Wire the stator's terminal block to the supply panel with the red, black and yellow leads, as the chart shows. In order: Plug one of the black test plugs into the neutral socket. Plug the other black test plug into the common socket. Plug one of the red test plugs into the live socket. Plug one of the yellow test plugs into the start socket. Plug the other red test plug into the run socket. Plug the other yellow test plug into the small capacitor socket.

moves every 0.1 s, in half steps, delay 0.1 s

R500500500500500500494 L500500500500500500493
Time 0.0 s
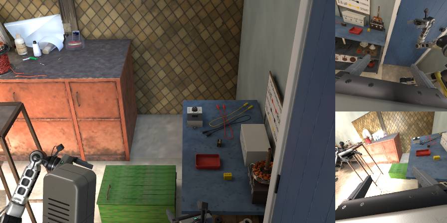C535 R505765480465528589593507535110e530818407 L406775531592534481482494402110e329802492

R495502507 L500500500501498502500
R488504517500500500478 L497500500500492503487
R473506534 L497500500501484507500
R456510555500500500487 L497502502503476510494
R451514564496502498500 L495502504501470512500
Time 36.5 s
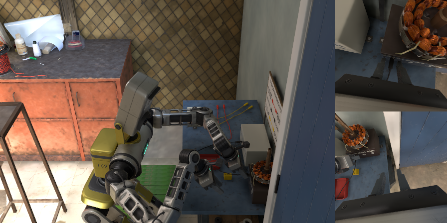C535 R544777511557582503505500400031e482773458 L580811566554584498497500400031e535777636

L490478500
L479460512500496500500
L470446533500490500500
L473450559500482500500
L482470580500472500500e490468551
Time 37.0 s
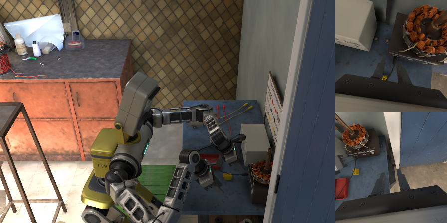C535 R544777511557582503505500400031e482773458 L574800573555584502504500400031e535773641

L492488590502466499500e486458560
L496498595502466499500e479456564
L496502595500466500500e475462563
L496504595500466500500e476484557
L496502595502466499500e473484557
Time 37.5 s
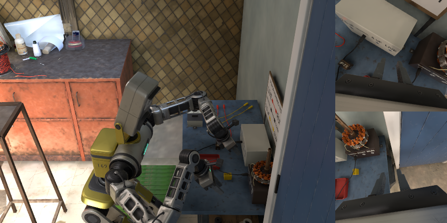C535 R544777511557582503505500400031e482773458 L573799598552583519535499406031e529764657

L496504595502466499500e471482553
L497502594500466500500
L496502592501468502500
L494502593501466502500e467490546
L494502593502466499500e467486542
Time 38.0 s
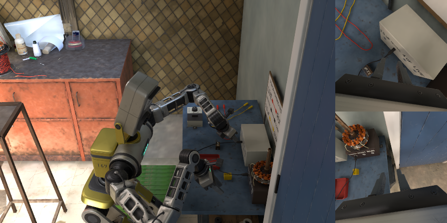C535 R544777511557582503505500400031e482773458 L571800624544583535562500422031e521761671

L494502593502466499500
L494502593502466499500
L494502593502466499500
L494502593502468499500
L494502593503468500500
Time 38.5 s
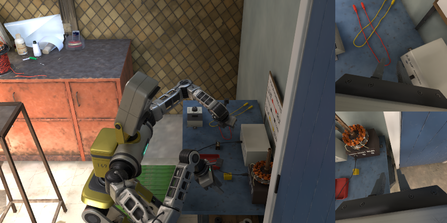C535 R544777511557582503505500400031e482773458 L570800649532582548584500445031e512763682

L493502592501466502500
L492502590500466500500
L493502592502466499500
L493502592502466499500
L492504590503466500500e477498516
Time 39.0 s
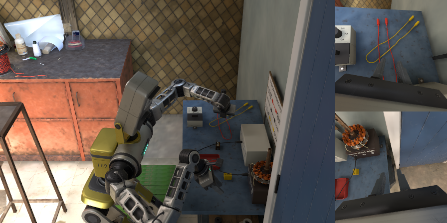C535 R544777511557582503505500400031e482773458 L568801674515582556597500474031e504766689

L492502590503468500500
L494500589502468499500
L494504589502466499500
L494508589502466499500
L491518586503470500500
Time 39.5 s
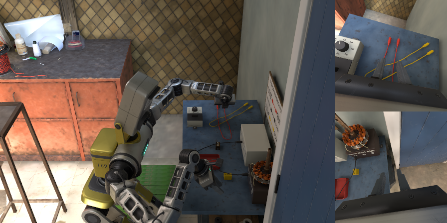C535 R544777511557582503505500400031e482773458 L566802699497581559600500506031e500766691

L492532580503476500500
L494536561502484499500
L494532535
L498520514500498500500
L499510506
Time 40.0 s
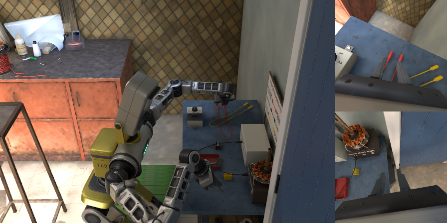C535 R544777511557582503505500400031e482773458 L564810713489580558598500519031e499768692

hold
hold
L500502500500502500500
L498506504500504500500
L496510511500508500500
L495514517500516500500
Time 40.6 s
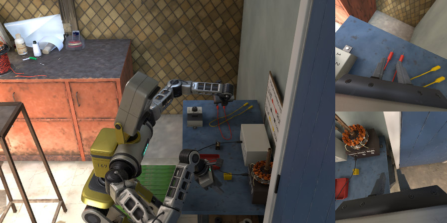C535 R544777511557582503505500400031e482773458 L564811714490580559599500517031e498769693

L495518519500524500500
L495520519500526500500
L495522519500524500500
L497522515500514500500
L497520512500506500500
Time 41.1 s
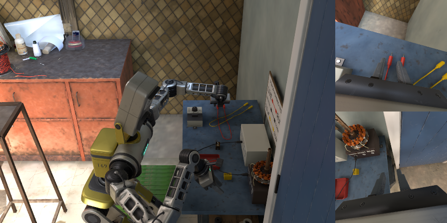C535 R544777511557582503505500400031e482773458 L563816719502580559600500497031e490771697

L499516508
L499514506
L500512503
L501508502
hold
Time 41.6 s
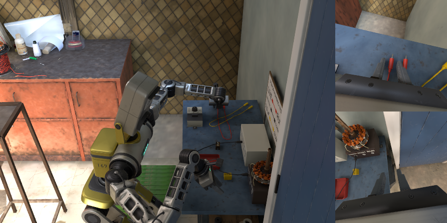C535 R544777511557582503505500400031e482773458 L562820720503580559600500495031e490771697

hold
L500502500500500500469
hold
L498502501
hold
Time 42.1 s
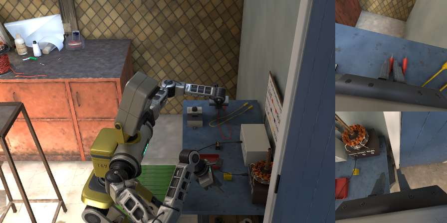C535 R544777511557582503505500400031e482773458 L563820720503580559600500495011e490771697

L498500501
L498486501
L501468502
L503438500499506498500
L502414499500514500500
L502402493500522500500
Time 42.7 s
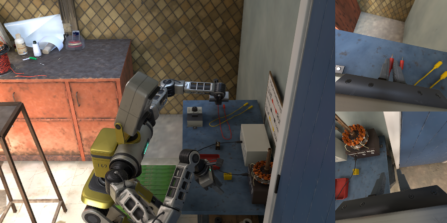C535 R544777511557582503505500400031e482773458 L563808720506581559600500490011e488770697

L506404485500528500500
L505418461501532502500
L503438436503532500500
L505464415502530499500
L505488402498530501500
